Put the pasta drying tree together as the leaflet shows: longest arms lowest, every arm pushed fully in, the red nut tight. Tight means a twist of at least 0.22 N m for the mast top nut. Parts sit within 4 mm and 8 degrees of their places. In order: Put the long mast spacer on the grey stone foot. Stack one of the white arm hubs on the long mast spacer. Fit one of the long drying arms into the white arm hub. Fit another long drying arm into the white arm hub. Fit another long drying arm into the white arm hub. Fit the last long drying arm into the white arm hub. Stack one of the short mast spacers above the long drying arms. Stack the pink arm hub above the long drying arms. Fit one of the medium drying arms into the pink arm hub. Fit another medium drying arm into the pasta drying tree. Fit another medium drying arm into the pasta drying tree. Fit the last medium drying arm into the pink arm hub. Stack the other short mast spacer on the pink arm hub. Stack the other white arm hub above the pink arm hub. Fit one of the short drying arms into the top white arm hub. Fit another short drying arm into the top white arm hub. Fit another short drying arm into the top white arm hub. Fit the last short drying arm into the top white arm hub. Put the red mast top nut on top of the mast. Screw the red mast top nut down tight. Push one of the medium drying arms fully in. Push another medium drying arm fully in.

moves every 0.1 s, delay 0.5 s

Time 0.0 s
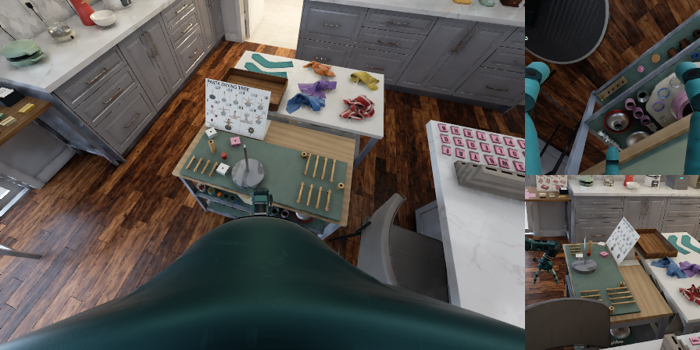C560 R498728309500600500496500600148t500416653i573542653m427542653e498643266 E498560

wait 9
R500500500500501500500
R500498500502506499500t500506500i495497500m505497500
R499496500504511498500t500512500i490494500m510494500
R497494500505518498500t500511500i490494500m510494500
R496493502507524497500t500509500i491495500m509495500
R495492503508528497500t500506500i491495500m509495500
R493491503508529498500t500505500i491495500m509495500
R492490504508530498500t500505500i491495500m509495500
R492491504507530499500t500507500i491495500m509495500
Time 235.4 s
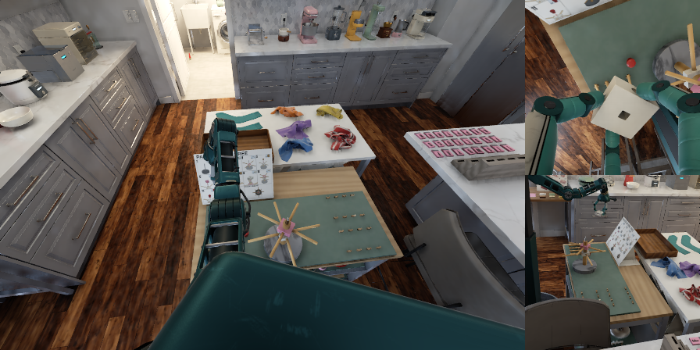C550 R464647372504599486573488432050t500480651i534520652m465520652e481610306 E425550

R558505471503514496500i487496497m513497497
R557508472504515497500i487496497m513497497
R553513473505516498500i487496497m513497497
R546517476506515499500i487496497m513497497
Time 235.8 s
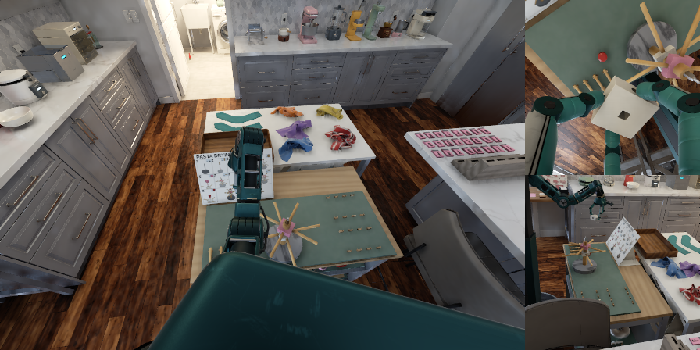C550 R488648361506599484558484420050t500480651i534520652m465520652e491620298 E425550

R535520481506513501500i487496497m513497497
R524520488507511503500i487496497m513497497
R514518493507509504500i487496497m513497497
R508514495505506503500i487496497m514497497
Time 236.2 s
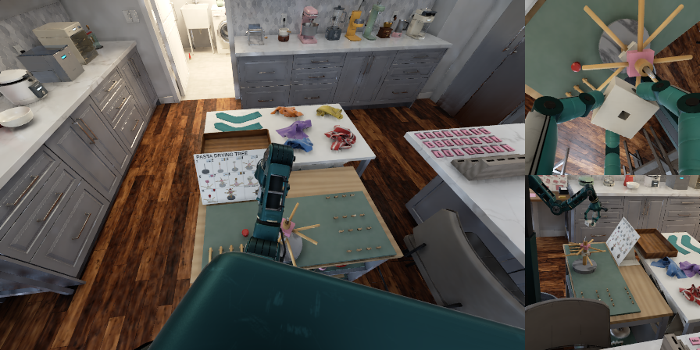C550 R512651349506599489539487409050t500480651i534520652m465520652e501629287 E425550

R503507498i487496497m513497497
Ri487496497m513497497
Ri487496497m513497497
R500500500i487496497m514497497
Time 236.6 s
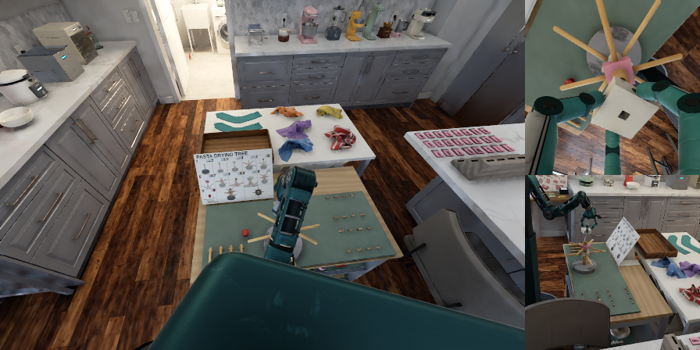C550 R522659344502600497525496403050t500480651i534520652m465520652e504635278 E425550

R500501500i487496497m514497497
R500503499i487496497m513497497
R499505499i487496497m513497497
R499505500499501500500i487496497m513497497
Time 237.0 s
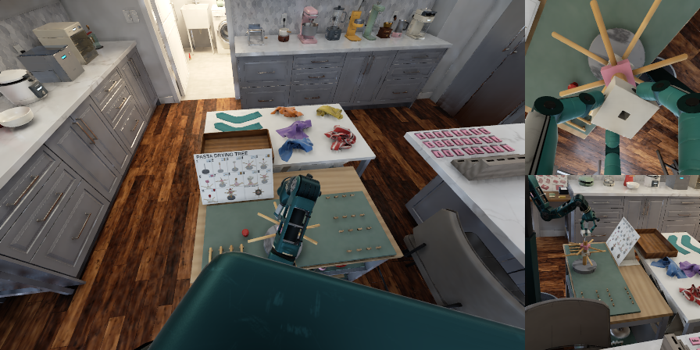C550 R524661343500600500522500402050t500480651i534520652m465520652e505637274 E425550

R500505500i487496497m514497497
R500505500i487496497m514497497
R500506500i487496497m513497497
R500506500i487496497m513497497
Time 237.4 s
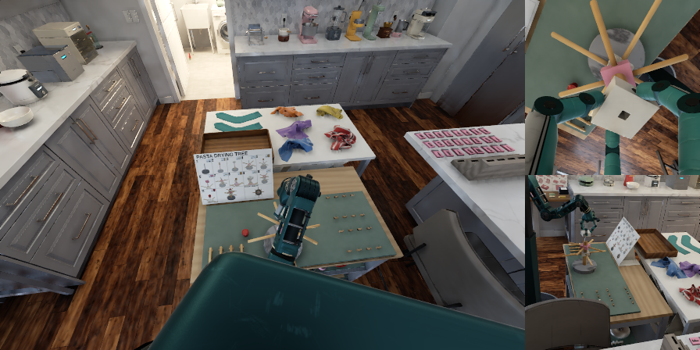C550 R524662343500600500522500402050t500480651i534520652m465520652e504637273 E425550

R500506499i487496497m513497497
R500506499i487496497m514497497
R500505500t500502499i487496497m514497497
R500505500i487497497m514497497
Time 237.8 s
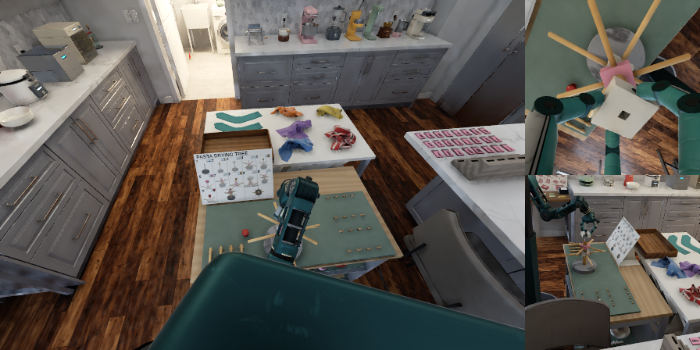C550 R524665343500600499521499402050t500480651i534520652m465520652e504638273 E425550

R500505500i487497497m513497497
R500506500i487497497m513497497
R500506500i487497497m513497497
R499505500500499500500i487496497m513497497
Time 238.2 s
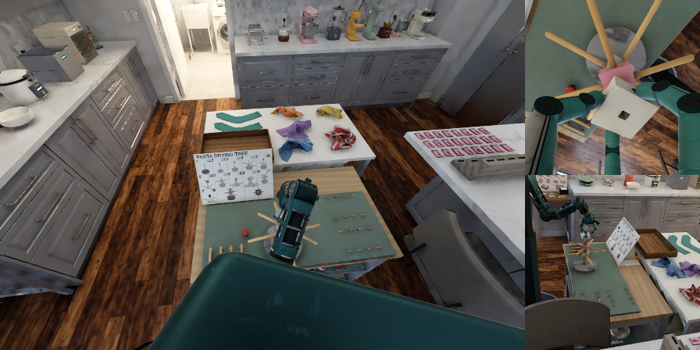C550 R524667343500600499521499402050t500480651i534520652m465520652e504638272 E425550

R499505500500497500500i487496497m513497497
R499505500500495500500i487497497m513497497
R500506500500495500500i487497497m513497497
R500506500500496500500i487496497m513497497
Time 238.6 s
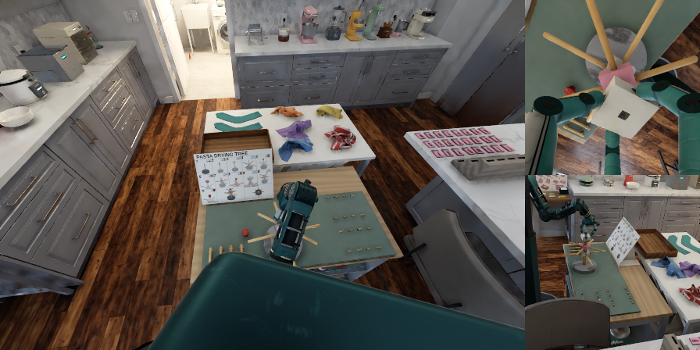C550 R524670343500600499521499402051t500480651i534520652m465520652e503639271 E425550

R499505500i486496497m513497497
R500505500501499500500i486496497m513497497
R500505500i487497497m513497497
Ri486496497m513497497
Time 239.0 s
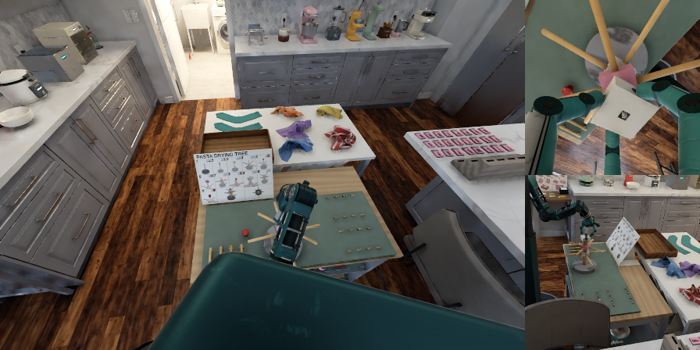C550 R523672343500600499526499404051t500480651i534520652m465520652e503639271 E425550

Ri486496497m513497497
Ri487497497m514497497
Ri487497497m514497497
Rt500502500i492498499m508498499
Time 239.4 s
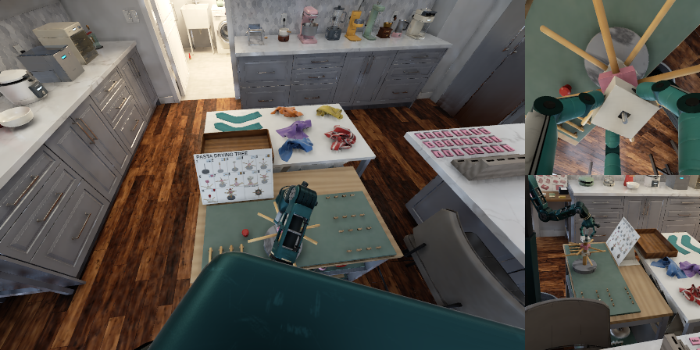C550 R523674343500600500528500404050t500480651i534520652m464521652e503639270 E425550

R500499500t500501500i499500500m501500500
R500498500t500499500i501500500m499500500
Rt500498500i501501500m499501500
R500495500t500497500i501501500m499501500
R500486500t500497500i502501500m498501500
R498477500501497499500t500489500i506504500m493504500
R494472500500490498500t500478500i511506500m489506500
R488474501500482497500i508505500m492505500
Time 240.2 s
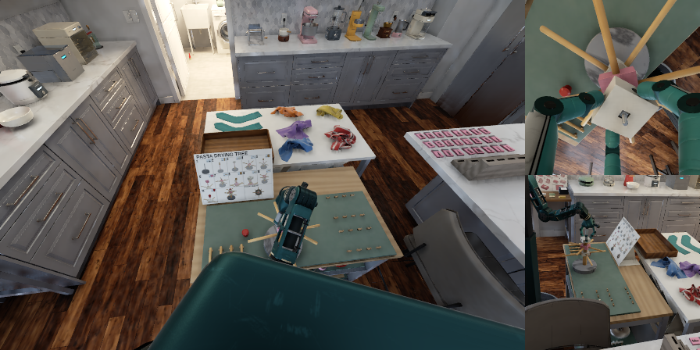C550 R523674343500600500528500404053t500479652i536521652m463521652e503639270 E425550

R478482502500474497500t500487500i504502500m497502500
R468494501500469497500i499499500m501499500
R460504500500468498500i497498500m503498500
R454513498500470500500i496498500m504498500
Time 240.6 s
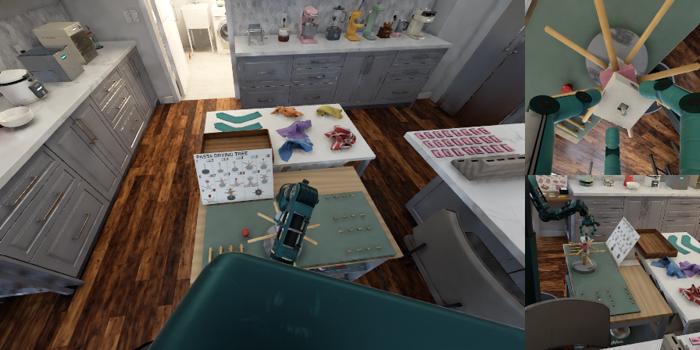C550 R523668343501600500531500405064t500471652i539523652m459524652e504638272 E425550

R449521496499473502500i496498500m504498500
R447528494497476503500m504498500
R447534491496480504500m503498500
R448537489496483504500
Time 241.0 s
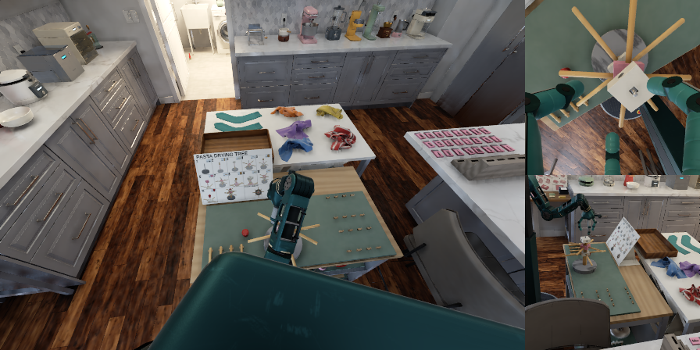C550 R513662344505600502564498423084t500455652i545526652m454527652e501637275 E425550

R449539486496485504500
R450540485497486504500
R450541483498486503500
R451542483499486502500
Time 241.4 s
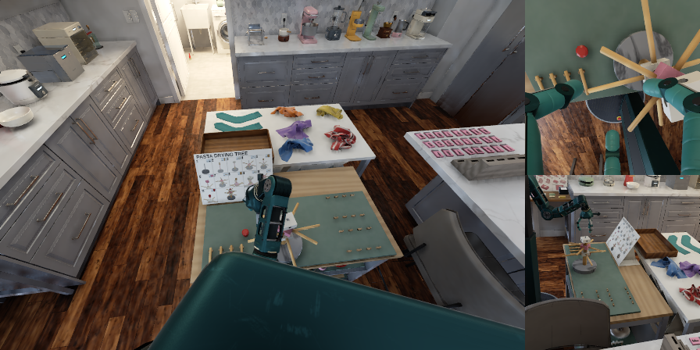C550 R492671342503600501588498453078t500454652i541524652m458524652e493639273 E425550

R452543482499485502500
R455543482500485502500
R458543482502486501500
R464541484503487500500
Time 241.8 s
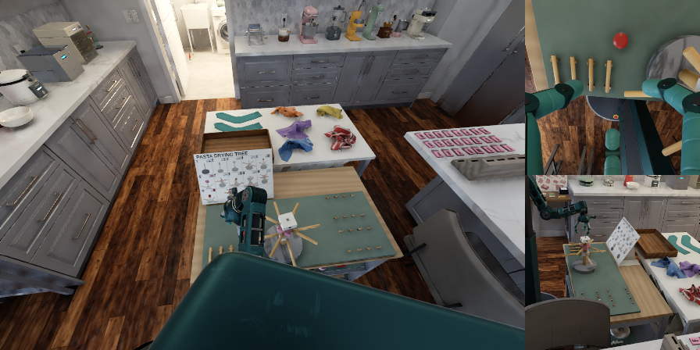C550 R471688336498600496596500473076t500454652i540523652m460523652e487642268 E425550

R472535487504489500500
R480528491504492500500
R487522494503494500500
R492515496502496500500
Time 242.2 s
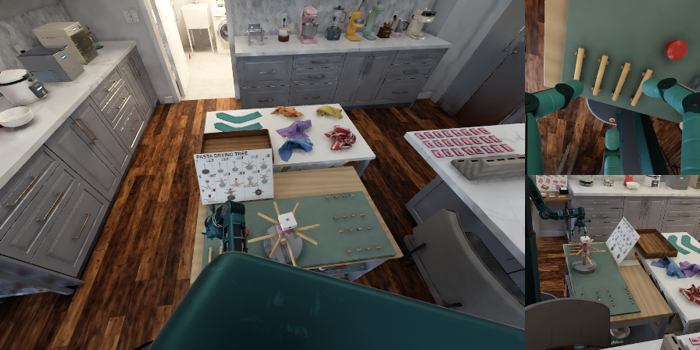C550 R451705329498600494600502494076t500454652i540523652m460523652e481642266 E425550

R496507498502498500500
hold
R500500500
hold
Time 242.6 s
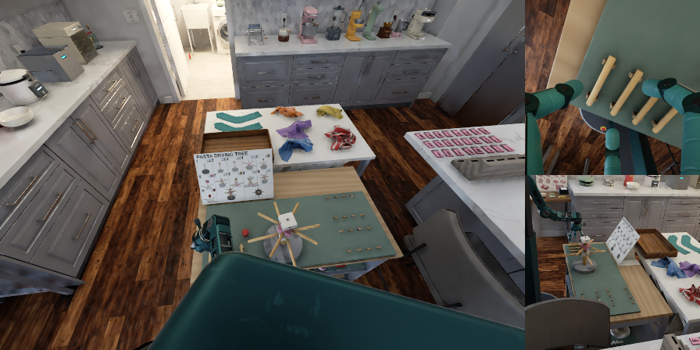C550 R440720324500600498600501508076t500454652i540523652m460523652e477642266 E425550

R500501501t500504500i496498500m504498500
R500504501t500509500i491495500m509495500
R500507500t500511500i490494500m510494500
R500508500t500511500i490494500m510494500
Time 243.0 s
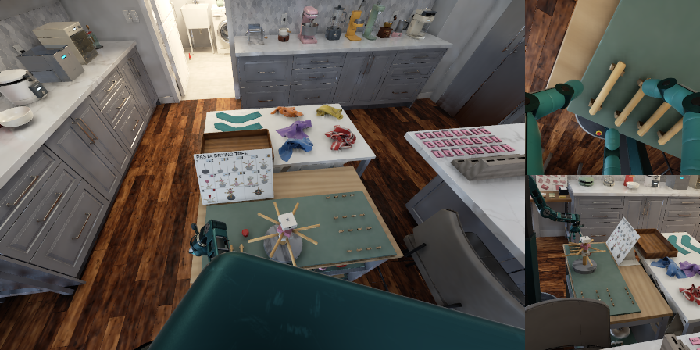C550 R439722323500600501599500511076t500454652i540523652m460523652e476642266 E425550

R500507500t500504500i496498500m504498500
R500507500499500500500t500503500i495497499m505497499
R500508500t500502500i497498500m503498500
R500508500t500504500i496498500m504498500
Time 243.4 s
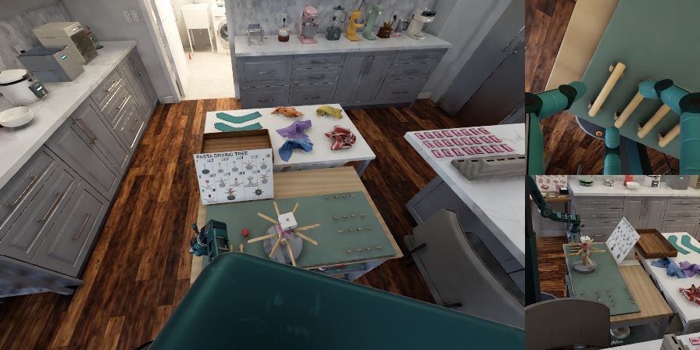C550 R439724323500600500599500511061t500462652i534519653m466519652e476641267 E425550

R500508500t500501500i499500500m501500500
R500507500t500503500i496497499m504498499
R500507500t500500501i499500500m501500500
R500507500t500501500i498499500m502499500
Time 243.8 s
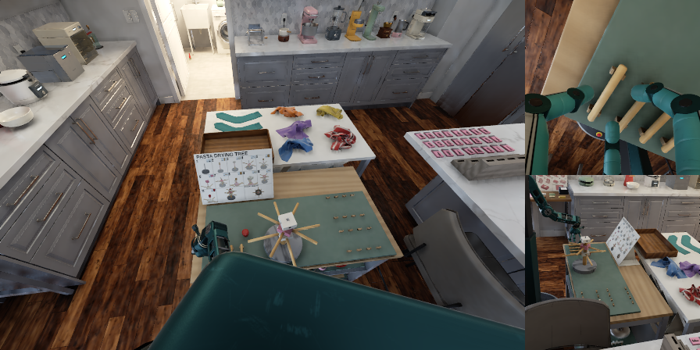C550 R439727323500600499599500511047t500468652i527516652m473516652e475640269 E425550

R500508500t500505498i494497498m506497498
R500508500t500501500i499500500m501500500
R500506500t500504499i496498499m503498499
Rt500498501i503502501m497502501
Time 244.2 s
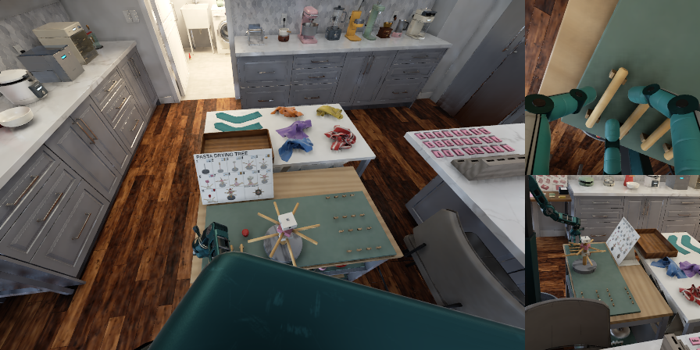C550 R439730323500600499599500511040t500471652i524514652m476514652e475639271 E425550

Rm498501501
hold
hold
Rt500504500i497498500m503498500
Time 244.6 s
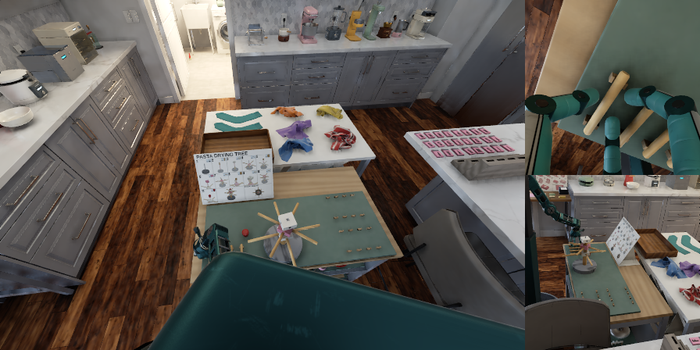C550 R439733323500600500599500511035t500473652i522513651m478513651e474638274 E425550

Rt500510500i492495500m508495500
Rt500511500i491495500m510494500
Rt500503500i498499500m502499500
Rt500504498i494496497m506496497
Rt500510495i488493493m512493493
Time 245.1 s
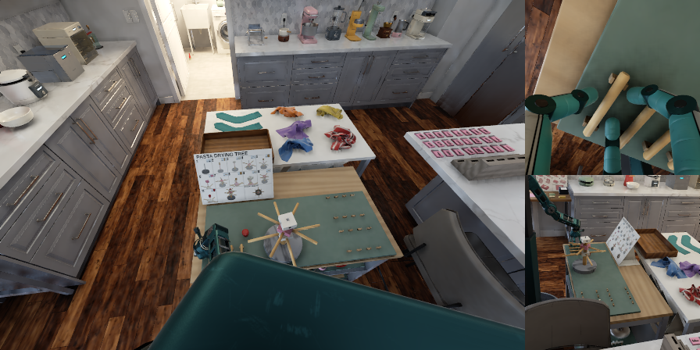C550 R439734323500600500599500511039t500472652i524514652m476514652e474638274 E425550

Rt500515492i482490489m518490489
Ri486492492
Rt500514493
Rt500514494m510494494
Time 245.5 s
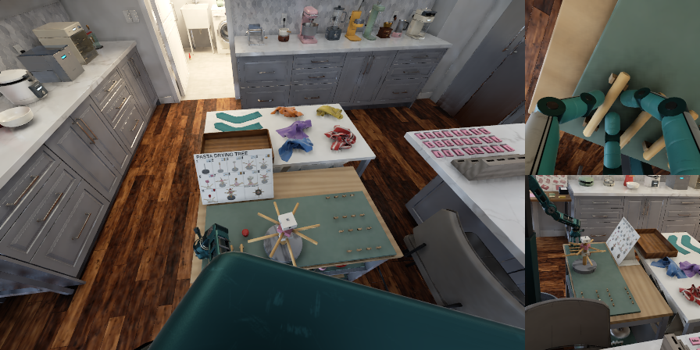C550 R439734323500600500599500511023t500480653i517510652m483510652e474638274 E425550

hold
hold
R500498500
R500492500
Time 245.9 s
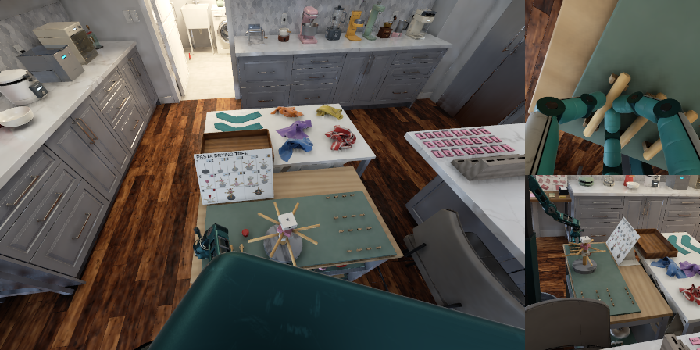C550 R439734323500600500599500511007t500482651i508504647m492504647e474638274 E425550

R501483501501500500500
R504473503502501500500
R512467507505503499500
R522466515511506498500
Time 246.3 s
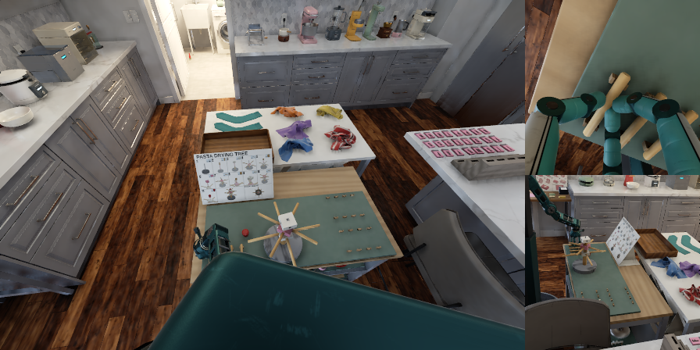C550 R439733323500600500599500511007t500482651i508504647m492504648e474638274 E425550

R532468523515509496500
R538470528518511495500
R540471531519511495500
R540471532519511495500
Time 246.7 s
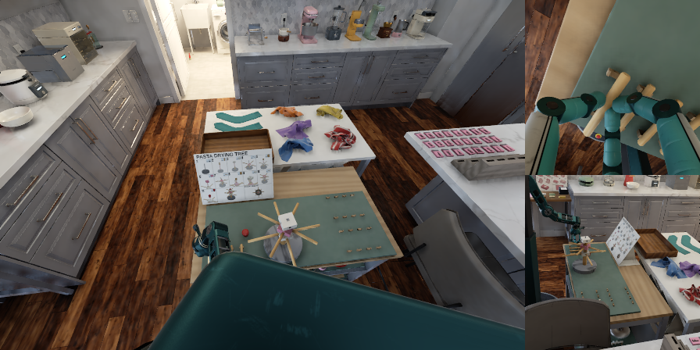C550 R441723325500600503600500509007t500482651i508504647m493504648e477642266 E425550

R539469534518511494500
R537468534517511494500
R534465536515510494500
R531463539511509494500
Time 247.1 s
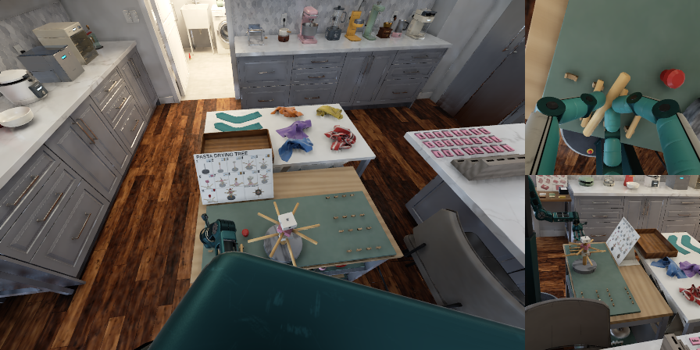C550 R455711336508596526600494495007t500482651i508504647m493504648e482646256 E425550

R527460542507508493500
R525459541502506491500
R521460537499502487500
R515464528497496480500
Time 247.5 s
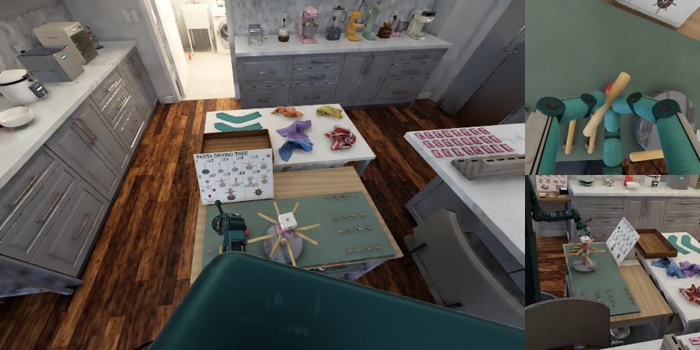C550 R471697351520586546597489478007t500482651i508504647m493504648e485646255 E425550

R511473517496491474500
R515482508494489471500
R523492502492490471500
R532498498489493472500
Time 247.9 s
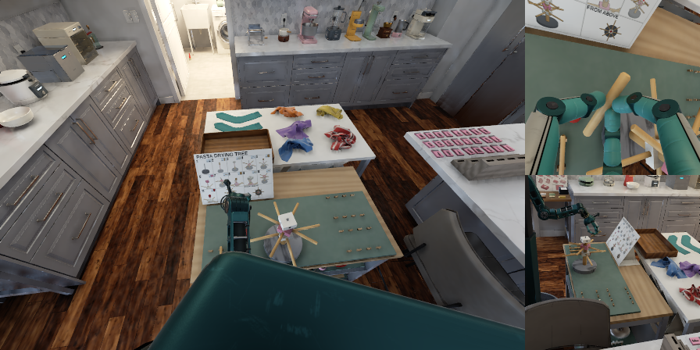C550 R482680367535580548593479469007t500482651i508504647m493504648e484641269 E425550

R538503493486496475500
R542506488483500478500
R541507486483503482500
R534506485484504486500
